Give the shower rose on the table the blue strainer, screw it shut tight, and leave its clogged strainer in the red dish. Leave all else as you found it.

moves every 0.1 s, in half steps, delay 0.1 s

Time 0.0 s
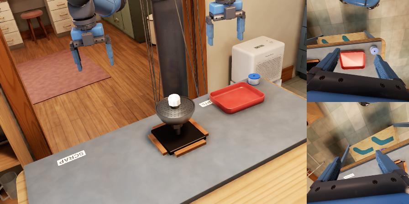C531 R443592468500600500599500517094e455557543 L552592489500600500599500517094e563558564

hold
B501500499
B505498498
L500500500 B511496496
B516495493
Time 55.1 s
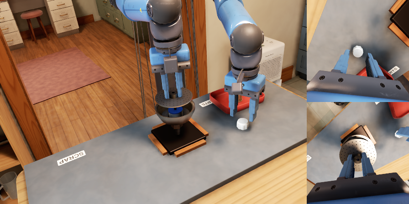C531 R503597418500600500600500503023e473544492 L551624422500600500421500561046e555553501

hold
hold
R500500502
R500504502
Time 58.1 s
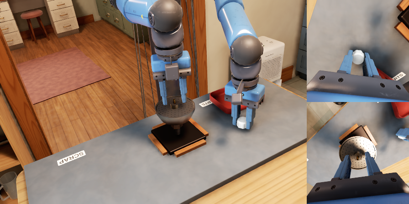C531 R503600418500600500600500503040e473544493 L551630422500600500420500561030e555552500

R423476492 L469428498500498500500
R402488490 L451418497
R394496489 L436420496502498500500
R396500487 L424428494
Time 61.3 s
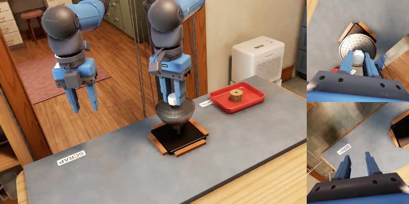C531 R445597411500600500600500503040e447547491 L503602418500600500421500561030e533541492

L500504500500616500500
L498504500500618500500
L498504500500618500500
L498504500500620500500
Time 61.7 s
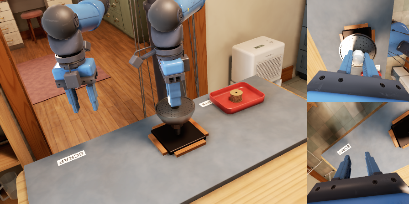C531 R445596411500600500600500503040e447547491 L503602418500600500495500600030e533541492

L498504500500620500500
L498504502500618500500
L500504502500618500500
L500504502502618500500
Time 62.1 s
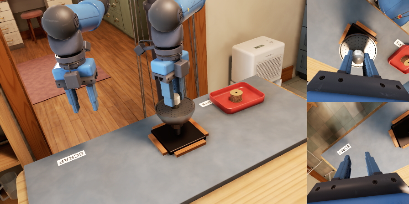C531 R445597411500600500600500503040e447547491 L503602418500600499575500566030e533541493

L500504502502618500500
L498504502500618500500
L500504502500618500500
L500504502500620500500
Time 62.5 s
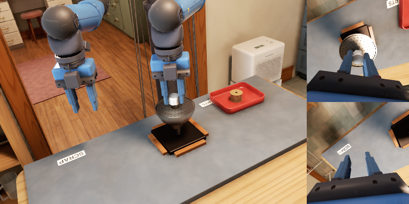C531 R445597411500600500600500503040e447547491 L503602418500600499598500482030e533541493

L500504502500618500500
L500504502500618500500
L500504502500618498500
L500504502500618498500
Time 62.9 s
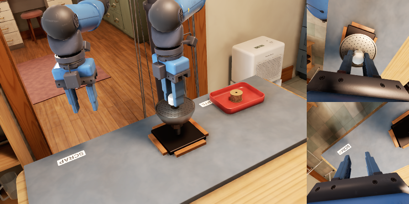C531 R445597411500600500600500503040e447547491 L503602418500600500547500412030e533541493

L500504502500620500500
L500504502500620500500
L500504500500618500500
L500504500500618500500
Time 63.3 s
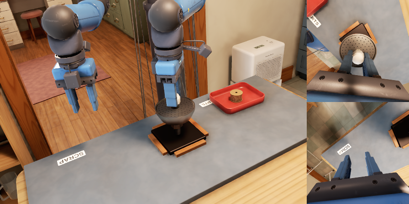C531 R445596411500600500600500503040e447547491 L503602418500600500450500414030e533541492

L500504500500618500500
L500504500500618500500
L500504500500618500500
L500504500500610500510
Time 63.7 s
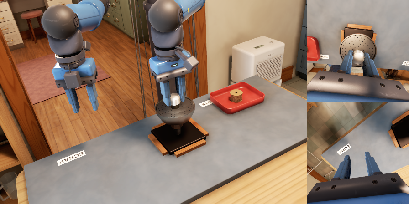C531 R445596412500600500600500503040e447547491 L503602418500600500403500474030e533541492

L500504500500570500509
hold
hold
hold
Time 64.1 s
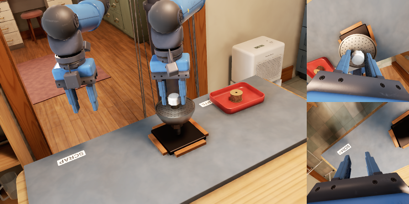C531 R445597411500600500600500503040e447547491 L503603418500600500401500515040e533541492

hold
hold
hold
hold
L500500500500452500500
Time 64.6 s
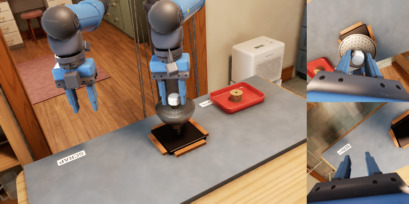C531 R445596411500600500600500503040e447547491 L503603418500600500401500515039e533541492

L500500500500402500500
L500500500500386500500
L500498502500384500500
L500498502500384500500
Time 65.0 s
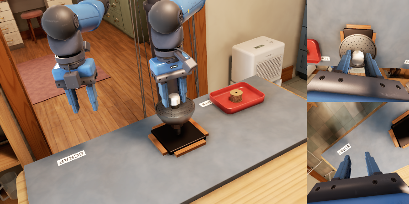C531 R445597411500600500600500503040e447547491 L503603418500600500409500458039e533541492

L500500500500384500500
L500500500500384500500
L500498500500384500500
L500500502500384500500
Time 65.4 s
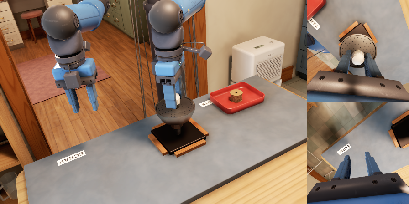C531 R445597411500600500600500503040e447547491 L503603418500600500476500403039e533541493

L500500502500384500500
L500500500500384500500
L500500500502384500500
L500498500502384500500
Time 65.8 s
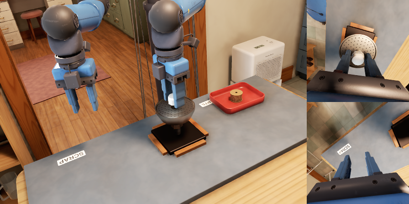C531 R445597411500600500600500503040e447547491 L503603418500600500561500421039e533542493

L500498500500384500500
L500500500500384500500
L500500502500384500500
L500498502500384500500
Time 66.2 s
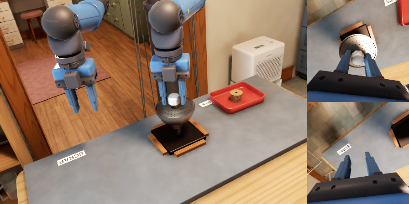C531 R445597411500600500600500503040e447547491 L503603418500600500600500497039e533541492

L500498500500384500500
L500500500500384500500
L500500500500384500500
L500500500500384500500
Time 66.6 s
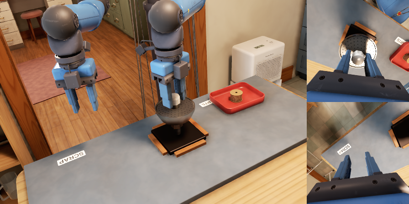C531 R445597411500600500600500503040e447547491 L503603418500600500565500576039e533541492

L500498500500384500500
L500498502500384500500
L500500502500384500500
L500500500500384500500
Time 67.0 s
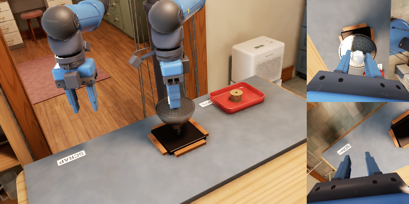C531 R445597411500600500600500503040e447547491 L503603418500600500470500595039e533541493

L500500500500392500485
L500500500500430500500
L500500502500478500500
L500498500500542500500
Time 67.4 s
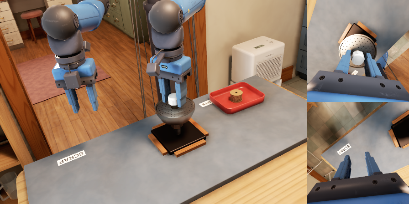C531 R445597411500600500600500503040e447547491 L503603418500600500420500560039e533541492

L500498500500592500500
L500500500500612500500
L500500502500616500500
L500500502500618500500
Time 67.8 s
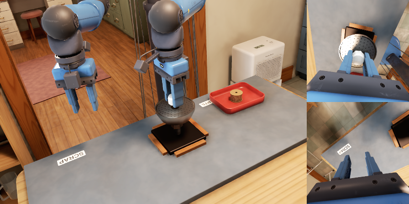C531 R445597411500600500600500503040e447547491 L503603418500600500463500593031e533541492

L500500500500618500500
L500500500500616500500
L500500500500616500500
L500500500500618500500
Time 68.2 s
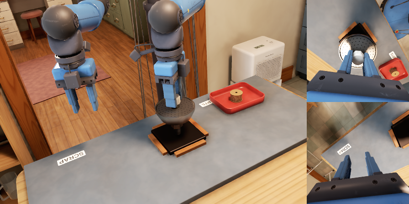C531 R445597411500600500600500503040e447547491 L503603418500600500550500586030e533541492

L500500500500618500500
L500500500500616500500
L500500500500616500500
L500500500500616500500
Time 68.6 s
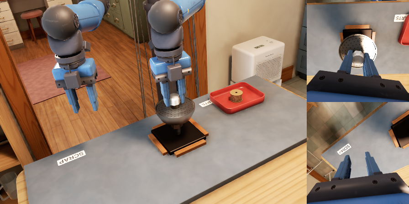C531 R445597411500600500600500503040e447547491 L503603418500600500599500514030e533541492

L500500500500616500500
L500500500500618500500
L500500500500618500500
L500500500500616500500
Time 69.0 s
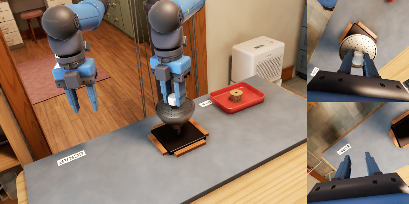C531 R445597411500600500600500503040e447547491 L503603418500600500573500431030e533541493

L500500500500616500500
L500500500500616500500
L500500500500616500500
L500500500500618500500
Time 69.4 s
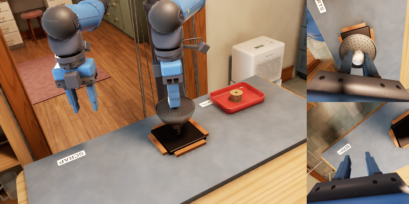C531 R445597411500600500600500503040e447547491 L503603418500600500492500400030e533541493

L500500502500618500500
L500500502500616500500
L500500502500616500500
L500500502500618500500
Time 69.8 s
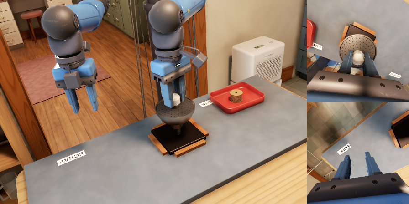C531 R445597411500600500600500503040e447547491 L503603418500600500417500444030e533542493

L500500502500610500510
L500500502500566500509
L500500502500522500500
hold
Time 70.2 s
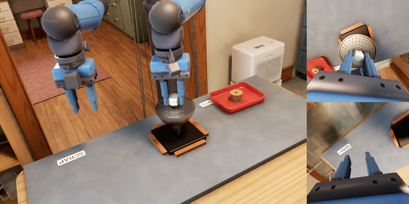C531 R445597411500600500600500503040e447547491 L503603418500600500401500514036e533541493

hold
hold
hold
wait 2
L500498500500452500500
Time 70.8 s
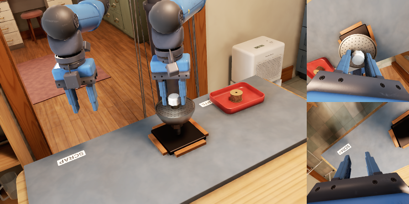C531 R445597411500600500600500503040e447547491 L503603418500600500401500515039e533541493

L500498500500402500500
L500500500500386500500
L500500500500384500500
L500500500500384500500
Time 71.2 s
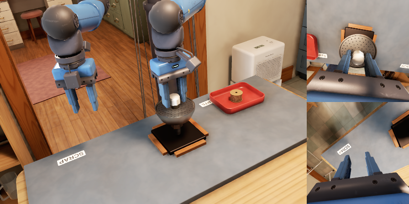C531 R445597411500600500600500503040e447547491 L503603418500600500415500448039e533541493

L500500502500384500500
L500500502502384500500
L500498500502384500500
L500498500500384500500
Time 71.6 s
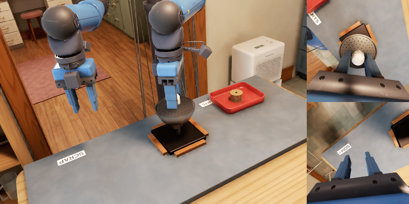C531 R445597411500600500600500503040e447547491 L503603418500600500487500401039e533541493

L500500500500384500500
L500500500500384500500
L500498500500384500500
L500498502500384500500
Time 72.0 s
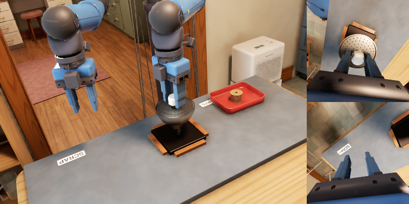C531 R445597411500600500600500503040e447547491 L503603418500600500569500428039e533541492

L500500502500384500500
L500500500500384500500
L500500500500384500500
L500498500500384500500
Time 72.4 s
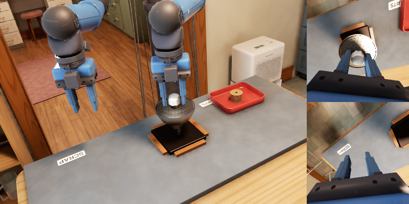C531 R445597411500600500600500503040e447547491 L503603418500600500600500509039e533541493

L500498502500384500500
L500498500500384500500
L500500500500384500500
L500500500500384500500
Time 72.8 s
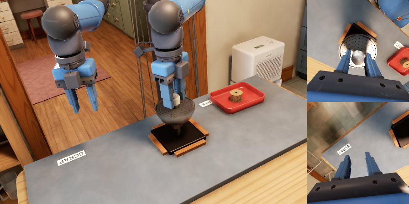C531 R445597411500600500600500503040e447547491 L503603418500600500556500583039e533541493

L500500502500384500500
L500498500500384500500
L500498500500384500500
L500500500500384500500
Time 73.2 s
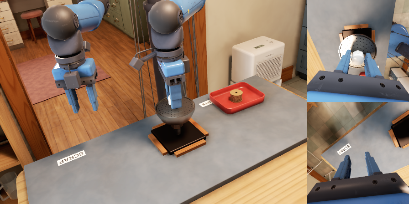C531 R445597411500600500600500503040e447547491 L503603418500600500470500595039e533541492

L500500502500392500485
L500498502498430500500
L500500500500478500500
L500500500500542500500
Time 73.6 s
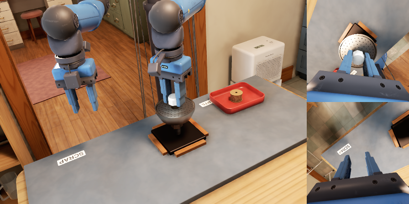C531 R445597411500600500600500503040e447547491 L503603418500600500419500559031e533541493

L500500500500594500500
L500500500500614500500
L500500500500616500500
L500500500500616500500
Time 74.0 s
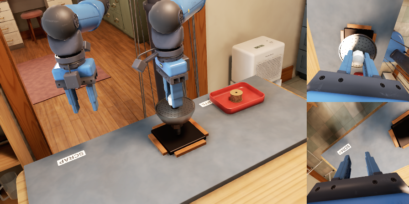C531 R445597411500600500600500503040e447547491 L503603418500600500475500597031e533541493

L500500500500616500500
L500500500500616500500
L500500500500618500500
L500500502500618500500
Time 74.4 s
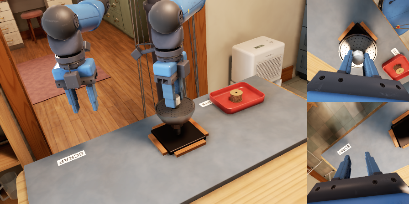C531 R445597411500600500600500503040e447547491 L503603418500600500559500580031e533541492

L500500502500616500500
L500500502500616500500
L500500502500618500500
L500500502500618500500
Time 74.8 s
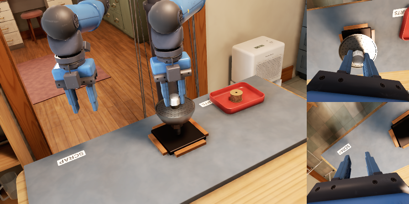C531 R445597411500600500600500503040e447547491 L503603418500600500600500503031e533541493

L500500502500616500500
L500500502500616500500
L500500502500618500500
L500500502500618500500
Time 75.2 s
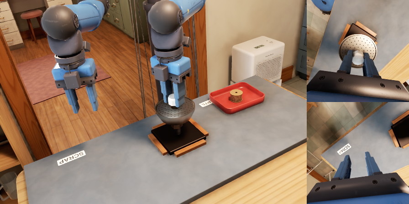C531 R445597411500600500600500503040e447547491 L503603418500600500565500424031e533541493

L500500502500616500500
L500500502500616500500
L500500502500616500500
L500500500500618500500
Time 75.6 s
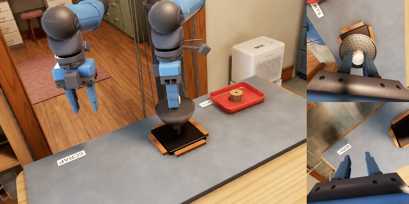C531 R445597411500600500600500503040e447547491 L503603418500600500481500402031e533541493

L500500500500618500500
L500500500500616500500
L500500500500616500500
L500500500500618500500
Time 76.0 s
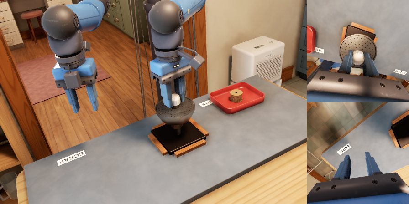C531 R445597411500600500600500503040e447547491 L503603418500600500411500454031e533541493

L500500500500610500510
L500500500500566500509
L500500500500522500500
hold
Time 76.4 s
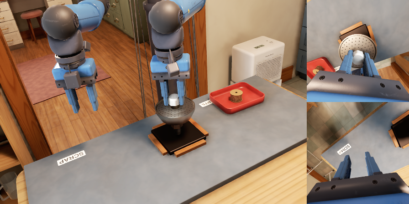C531 R445597411500600500600500503040e447547491 L503603418500600500401500515031e533541493

hold
hold
hold
hold
L500498502500450500500
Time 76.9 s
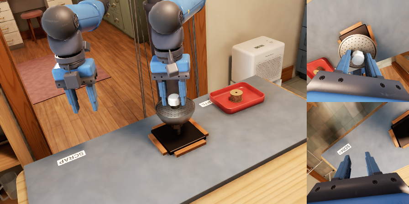C531 R445597411500600500600500503040e447547491 L503603418500600500401500516040e533541493

L500500500500402500500
L500500500500386500500
L500498500500384500500
L500500502500384500500
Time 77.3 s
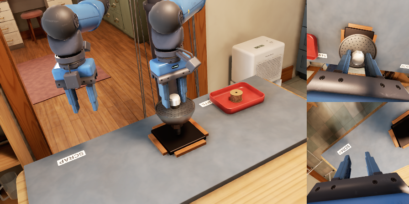C531 R445597411500600500600500503040e447547491 L503603418500600500415500448040e533541493

L500500502500384500500
L500500500500384500500
L500500500500384500500
L500498500500384500500
